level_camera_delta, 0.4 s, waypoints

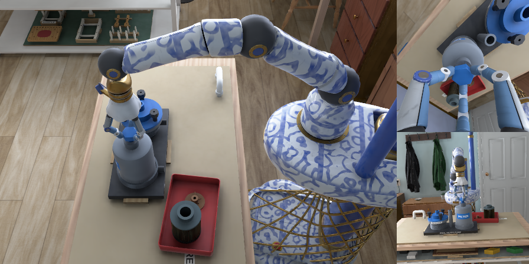R -196 831 658, -1 100 -1, 94 1 35, 34, tips 0 -25 146, 22 11 146, -21 13 146. Base. Camera 1874, 0 78 62, 100 0 0

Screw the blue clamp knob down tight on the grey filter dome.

R501503501500548498485t500519491i475487486m525486486 B500500500
